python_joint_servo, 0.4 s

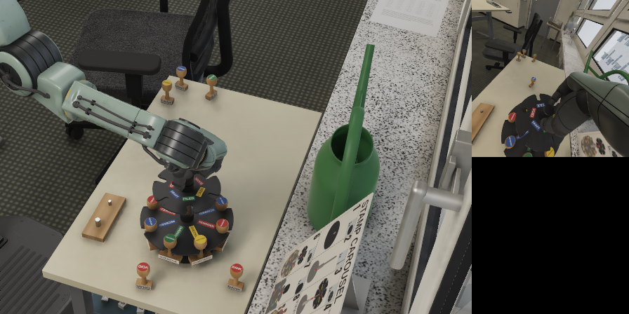R joints 4 32 61 38 -103 -82, 610 81 937, -20 1 -98, 5 100 0, 19, tips 19 30 149, 20 83 150, 8 52 89, -13 48 79. Torso joints 785. Camera 1156 -827 2032, -31 64 -70, 88 47 4
arm.servo_j([0.074, 0.562, 1.068, 0.657, -1.798, -1.431])
arm.gripper.move(0.019)
arm.move_thumb(0.019, 0.030, 0.149)
arm.move_index(0.020, 0.083, 0.150)
arm.move_middle(0.008, 0.052, 0.089)
arm.move_ring(-0.013, 0.048, 0.079)
torso.move(0.785)

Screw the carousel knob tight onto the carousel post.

arm.servo_j([0.067, 0.582, 1.033, 0.648, -1.814, -1.477])
arm.move_thumb(0.019, 0.029, 0.149)
arm.move_middle(0.008, 0.053, 0.089)
